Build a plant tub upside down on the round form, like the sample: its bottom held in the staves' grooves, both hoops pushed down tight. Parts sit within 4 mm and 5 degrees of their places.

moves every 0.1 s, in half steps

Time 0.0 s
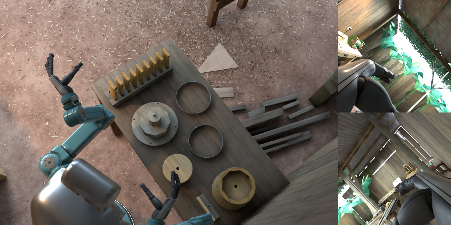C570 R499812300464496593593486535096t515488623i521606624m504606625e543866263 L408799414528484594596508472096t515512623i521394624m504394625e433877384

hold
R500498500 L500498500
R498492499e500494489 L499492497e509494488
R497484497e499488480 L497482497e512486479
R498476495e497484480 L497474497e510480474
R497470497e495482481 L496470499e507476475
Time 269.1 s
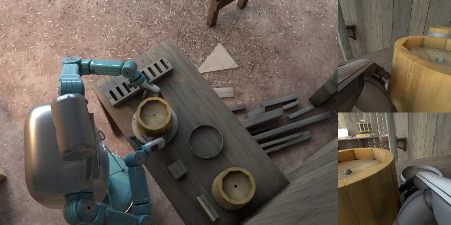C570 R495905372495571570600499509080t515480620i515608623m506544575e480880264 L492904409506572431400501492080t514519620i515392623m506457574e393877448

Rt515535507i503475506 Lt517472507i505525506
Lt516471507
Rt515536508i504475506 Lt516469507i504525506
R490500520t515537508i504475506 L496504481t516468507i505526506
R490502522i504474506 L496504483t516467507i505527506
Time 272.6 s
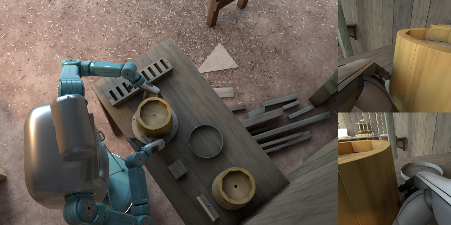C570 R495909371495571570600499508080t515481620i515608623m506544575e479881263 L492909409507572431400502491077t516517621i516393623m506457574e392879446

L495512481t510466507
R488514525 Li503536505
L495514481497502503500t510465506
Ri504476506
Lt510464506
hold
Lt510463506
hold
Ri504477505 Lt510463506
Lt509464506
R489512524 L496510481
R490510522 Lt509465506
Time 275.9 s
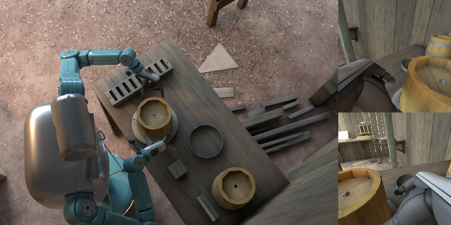C570 R495887364494571571600500509061t518496626i516600626m506544575e485873257 L491887417506571430400500492063t518507625i516401626m506457574e393870454

R500408500t496488497e536462522 L500410500
R500420500e532464523 L501420498t498504499i499496499
R500442500e521472517 L500442500
R500464500 L500464500
R500482500 L500484500
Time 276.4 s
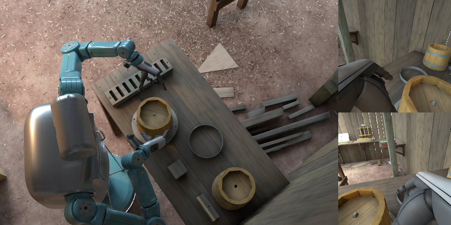C570 R495871363494571570600500509069t516488623i516602625m506544575e492865262 L491871417506571430400500492072t515513623i515394624m506457574e396863459

L500496500
hold
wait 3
R499496502e485520507 L500494500
R497480501501500498500e454548521 L500480500e501486498
R498462499e428554532 L498464499e501474496
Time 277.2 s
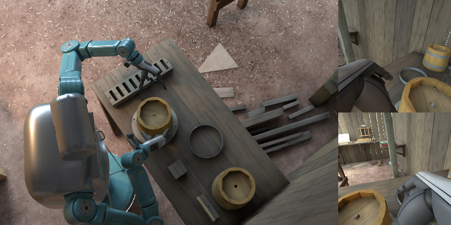C570 R495868364494571571600500509070t516488623i516602625m506544575e488869264 L491868417506571429400500492072t515512623i515394624m506457574e397861459

R498454499e419542540 L498454499e501464498
R500458500e420526542 L500456500e501458498
R502472501e423520539 L502470501e499464497
R502488501e429526539 L502486501e499480497
R503500499e456524530 Le501496498
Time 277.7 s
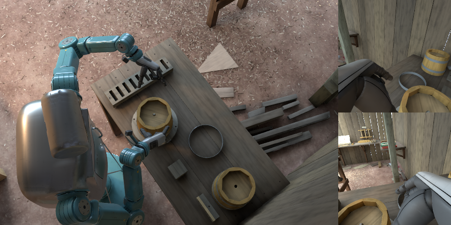C570 R495859364494570571600499509070t516488623i516602625m506544575e468877275 L491859417505571429400500492072t515512623i515394624m506457574e397852459

Re486512514
R502498501500500500500
hold
hold
hold
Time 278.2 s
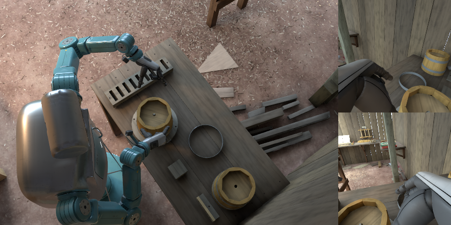C570 R495859364494571571600500509070t516488623i516602625m506544575e466879277 L491859417506571429400500492072t515512623i515394624m506457574e397853459

hold
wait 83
R512504496e512490485 L505502498502500501500
R530508490500502500500e525482469 L513502494506502500500
R554516482497504501500e522482464 L528502487511502500500
R571526478497504501500e504494472 L546504481515504499500
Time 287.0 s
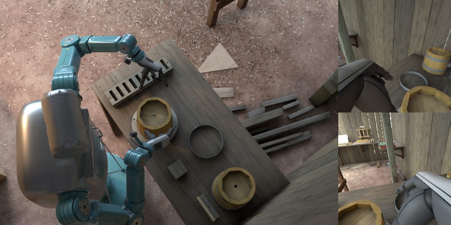C570 R501861361495571570600500508070t516488623i516602625m506544575e470876272 L494860415505574432400500493072t515512623i515394624m506457574e401850460

R580536475498506499500e495502474 L564508473519506501500
R580546475498506499500e495500473 L579512468522506500500e600510489
R578552476496506499500 L587516463522504500500e610528469
R573554477496508499500 L590520460522504500500
R568556479497508501500 L590524460522506500500
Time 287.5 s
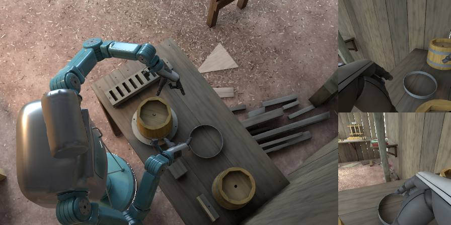C570 R523873355498573568600500502070t516488623i516602625m506544575e469876265 L514864407501585448400500498072t515512623i515394624m506457574e427852456

R564558479497506501500 L590528460522506500500
R561558480498506499500 L588536461520504499500
R557556481496506499500 L585540462520504499500
R553556484496506499500 L583546463520506499500
R553554486498506499500 L580554464518506498500
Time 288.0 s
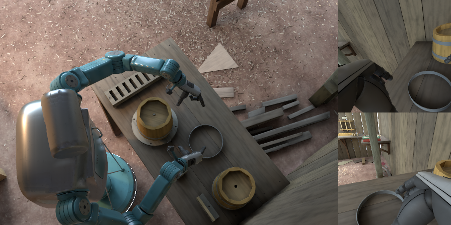C570 R539889349502575566600500497070t516488623i516602625m506544575e469875264 L538874397498593465400500504072t515512623i515394624m506457574e451854441

R549554484498506499500 L574564468516504498500
R544552485498506499500 L567570470516504498500
R538548489498506499500 L557574475515502499500
R533544491498504499500 L546576479511502498500
R526536493498504499500 L534572485509502499500
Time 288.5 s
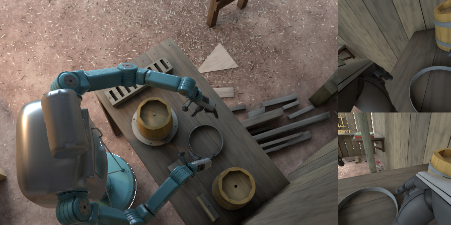C570 R551903346505576565600500493070t516488623i516602625m506544575e470875267 L555892390498598478400500508072t515512623i515394624m506457574e463854425

R520528493 L521568489507502498500
R515520495 L514562492
R510518497 L507556494503500499500
R507512498 L503540497503500499500
R505508498 L503526499
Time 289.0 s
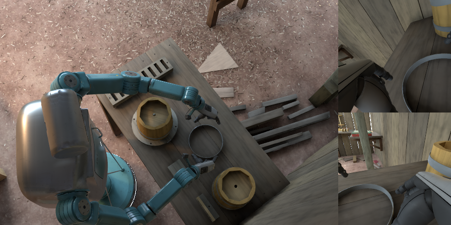C570 R554909344505576564600500491070t516488623i516602625m506544575e471874268 L558907388498598482400500509072t515512623i515394624m506457574e465856417

hold
L500504500
hold
hold
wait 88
R499512502 L500512500502500501500
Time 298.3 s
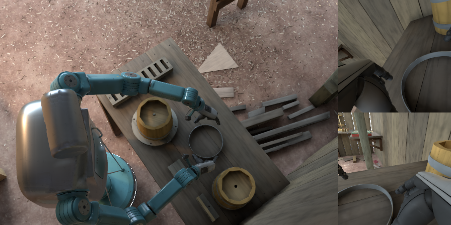C570 R555909344505576564600500491070t516488623i516602625m506544575e471874268 L559909388499598482400500509072t515512623i515394624m506457574e465856417

R500526504498502499500e502502505 L501524498
R500536506e501502509 L500534496
R502538507e499502515 L500538494
R501528509e498502516 L499528491
R500514511 L500516489
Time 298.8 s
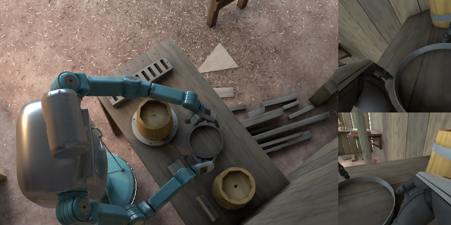C570 R555917346506577564600500491070t516488623i516602625m506544575e471875271 L559917387498599483400500509072t515512623i515394624m506457574e466857413

R501504513 L499506487
R501502513 L499500487
R501500513i500504499 L499500487
R501500513i500505498 L499500485i501500500
R499498513 L499500487t502499501
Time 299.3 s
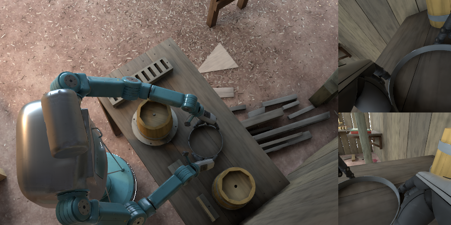C570 R555918349506577563600500490074t513486622i515606623m506544575e472874274 L558917384498599484400500509073t512513622i514393623m506457574e466858411

R499498513 L501500487t504499501i502502501
L500500489t505498501
Rt505504502
Rt506505502i502496502 Lt507497502i503504502
Rt507506502i502495502
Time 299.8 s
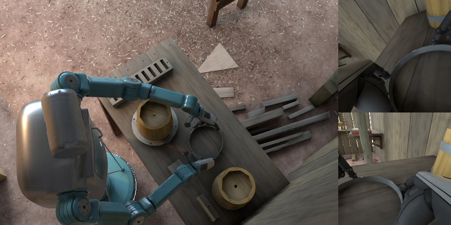C570 R556918350506577563600500491078t511484621i514610622m506544575e472874275 L558917384498599484400500509074t512514622i514392623m506457574e466858411

Rt508507503 Lt507497501i503505502
Rt508508504i502494503 Lt507496502i503505502
Rt509509504i503493503 Lt507495502i503505502
Rt509510504i503492503 Lt507495502i503506502
R499498508502500501500t509510504 Lt508495502
R499496508t509511504i502491503 L499498491
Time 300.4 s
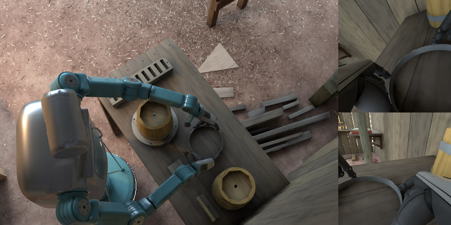C570 R556918349506577563600500491077t513484621i516609622m506544575e472874275 L558917384498599484400500509074t514514622i515393623m506457574e466858411

R499492508t510512504i502490503 L499494491t508494502i503506502
R498480510 L500484489t508494502
R498466510t509513504i501489503 L500468489t508494502i503506502
R498448510t509514504i501487504 L500450489i503507502
R498430510t509515504i501485504 L497430490496500500500i503509503
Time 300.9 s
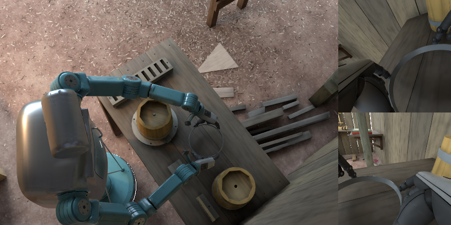C570 R555912349506577563600500491077t514484622i515608622m506544575e472874273 L558911384498599484400500509073t514513622i516394623m506457574e466857414

R496416511t510516505i502483505 L495418492t509493502i503510503
R492408514i502482505 L492412493496500500500i503512503e501480532
R488408515504498500500t510518505 L488412493494498500500i503513504e498480533
R480410518t510519505 L478412496489498500500i502513504
R472414522502498501500t510520506e517484500 L468414499487498499500t508490503i502514503
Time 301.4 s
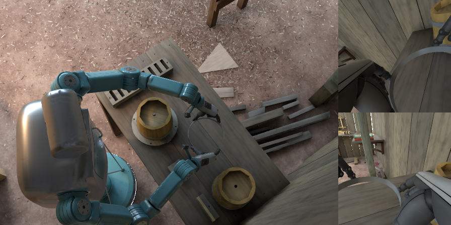C570 R553890350505577564600500492077t515483621i515606623m506544575e475871271 L556889385498598479400500507074t515515622i516396624m506457574e465853423

R463418524502496501500t510521506 L459420501487498501500t509490503
R455428528504496500500t510523506 L451430505484498502500t509489504i503513503
R446436531506496500500 L441440509482496502500t509488504
R436446533504496501500t511524506 L429450513480496501500t509487504
R431456536504494501500t511524505 L421460515478496500500t510487504
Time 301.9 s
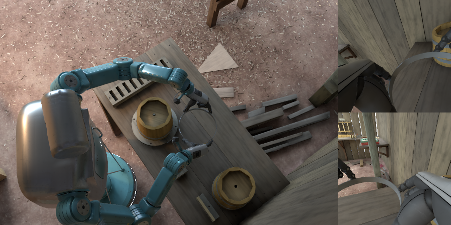C570 R541872355503576565600500496076t514484622i515607623m506544575e477870271 L542871390499594467400500503073t514515622i515397624m506457574e456853435

R426468538504494500500t512525505e501498503 L418470518478496500500t510487504
R423478539506494500500e501498498 L416480517478496500500t510487504
R421486538t512525505e492508510 L414488517478496502500t510486504
R419492538504496501500t512526505e493508512 L414496518478496502500
R419498540504494501500e497504507 L413502520477496500500t511486504
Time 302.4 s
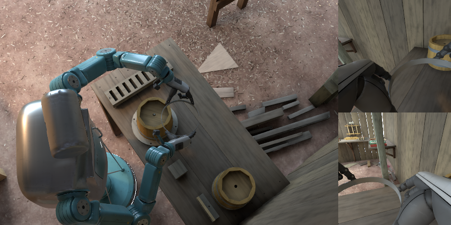C570 R521867363500574567600500501075t514485622i515608623m506544575e476871271 L520866398501587450400500498072t513514622i515396624m506457574e436857449

R421506538506494502500t513527506e489510513 L414508518477496500500t511486504i504514504
R424510537506494502500 L417510515478496500500
R429512535504496501500 L422514513481496499500t511485504
R436514533504496501500t513527506 L430516510481498499500
R441516531504496501500t513528505 L437518508481498499500
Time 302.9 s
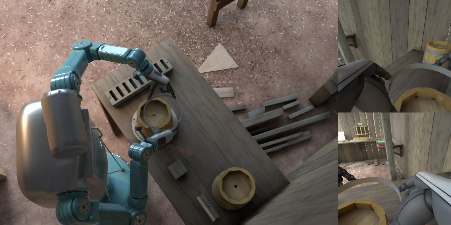C570 R502869370496572569600500506075t514486622i515609622m506544575e471875274 L500869405505577436400500493072t514513623i515395624m506457574e408855458

R451516526504496501500 L447518503483498500500i505515504
R464512522 L460516500487498499500
R476506519 L474510494
R488502515 L487504489496500500500
L494502487
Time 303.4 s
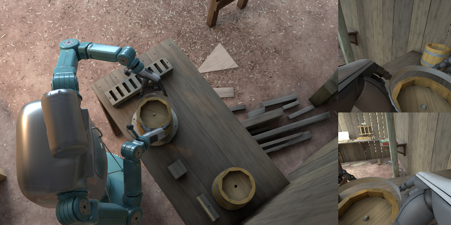C570 R495872373494572569600500508074t514488623i515610622m506544575e467878275 L492872408507572431400500491071t514512623i516395624m506457574e396854457

hold
Rt515526504
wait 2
Rt515526505
Li503516504
Rt514526505
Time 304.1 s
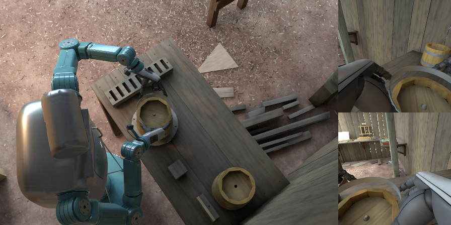C570 R495872373494572569600500509074t515487623i515609622m506544575e467878275 L492872408506572431400500491071t514512623i516395624m506457574e396854457

Rt514525505i503481505
hold
hold
Ri503481505
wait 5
Rt515525505
Ri503481505
hold
hold
Lt510486504
hold
hold
hold
hold
Lt511486504
hold
hold
Rt514524504
Lt512486504
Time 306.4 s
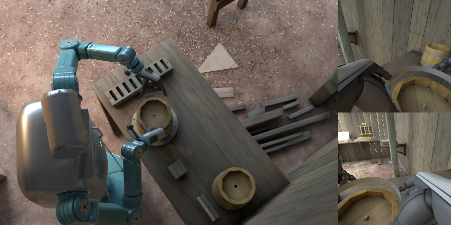C570 R495872373494572569600500509075t515487623i515609622m506544575e467878275 L492872408506572431400500491071t514512623i515395624m506457574e396854457

hold
hold
Rt514525504
Rt514525505 Lt512485504
Li504515504
hold
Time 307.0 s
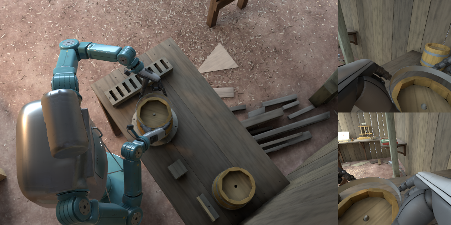C570 R495872373494572569600500509075t515486623i515609622m506544575e467878275 L492872408506572431400500491072t515512623i515395624m506457574e396854457

Rt514526505
hold
hold
hold
hold
hold
Lt512485503
hold
Lt512486503
Rt513526505 Lt511486503
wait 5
Lt511485504
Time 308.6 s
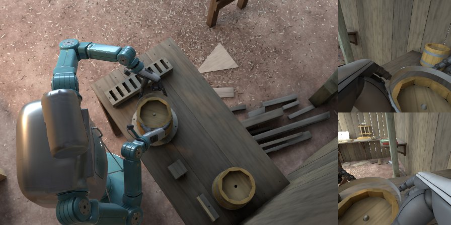C570 R495872373494572569600500509075t515487623i515609622m506544575e467878275 L492872408506572431400500491072t515512623i515395624m506457574e396854457

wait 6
Rt513525505
hold
hold
hold
hold
hold
Lt512486503
hold
hold
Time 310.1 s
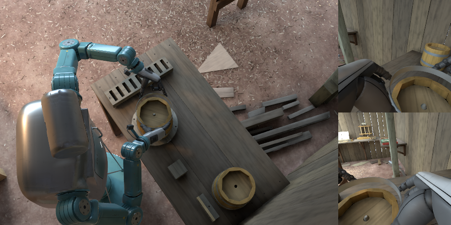C570 R495872373494572569600500509075t515486623i515609622m506544575e467878275 L492872408506572431400500491072t515512623i516395624m506457574e396854457

hold
Li503515504
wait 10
Lt511486504
Rt512525505
Lt510487503
hold
hold
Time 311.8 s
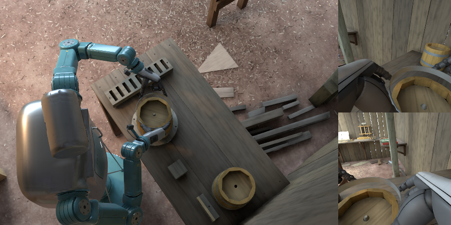C570 R495872373494572569600500509075t515487623i515609622m506544575e467878275 L492872408506572431400500491072t515512623i515395624m506457574e396854457

Lt511487503
hold
Rt513525505 Lt510488503
hold
Lt510489503
Lt509490503
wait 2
Lt509490502
Ri502481505
hold
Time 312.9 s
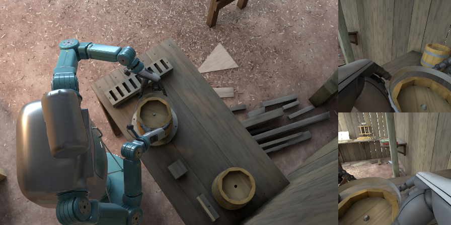C570 R495872373494572569600500509075t515487623i515609622m506544575e467878275 L492872408507572431400500491072t514513622i515395624m506457574e396855457

hold
Lt508491503
R496500509i503481505 L497502486t508491502
R496504509 L498506484t508491502
R496508509 L496512483496502500500t508491502
R494512510500500500500 L495518485
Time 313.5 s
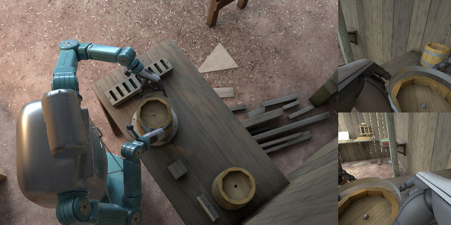C570 R495873373494572569600500508075t515487623i515609622m506544575e467878275 L492873408506571430400500491071t514512623i515394624m506457574e396855457

R494516510e499502504 L493520485496502499500t508492502
R493516512e497502503 L496520483t507493502i504516504
R495514513 L496518481
R494514515 L496516481i505516504
R494514517 L497516480t508493502
